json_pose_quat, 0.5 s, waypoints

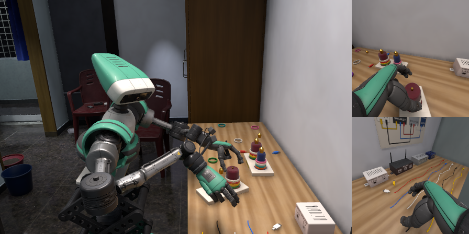R 519 -324 143, 44 24 -87, 48 -88 0, 65, tips 14 7 124, 24 86 126, 7 87 125, -10 40 66, -21 39 59. L 574 -64 123, 39 -42 -82, -80 -60 -7, 79, tips 15 0 125, 24 -94 126, 7 -94 125, -10 -40 65, -21 -39 59. Base. Camera 394 -1178 742, -5 94 -33, 100 4 -4
{"right": {"position": [0.519, -0.324, 0.143], "rotation": [0.064, -0.936, -0.238, -0.250], "gripper": 0.065, "thumb": [0.014, 0.007, 0.124], "index": [0.024, 0.086, 0.126], "middle": [0.007, 0.087, 0.125], "ring": [-0.010, 0.040, 0.066], "little": [-0.021, 0.039, 0.059]}, "left": {"position": [0.574, -0.064, 0.123], "rotation": [0.103, 0.849, -0.436, 0.282], "gripper": 0.079, "thumb": [0.015, 0.000, 0.125], "index": [0.024, -0.094, 0.126], "middle": [0.007, -0.094, 0.125], "ring": [-0.010, -0.040, 0.065], "little": [-0.021, -0.039, 0.059]}, "base": [0.000, 0.000, 0.000]}

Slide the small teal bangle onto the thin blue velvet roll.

{"right": {"position": [0.519, -0.323, 0.143], "thumb": [0.015, 0.007, 0.125], "index": [0.024, 0.087, 0.126], "middle": [0.007, 0.086, 0.125], "ring": [-0.010, 0.040, 0.065], "little": [-0.021, 0.039, 0.060]}, "left": {"position": [0.568, 0.020, 0.179], "rotation": [0.089, 0.868, -0.395, 0.287]}}
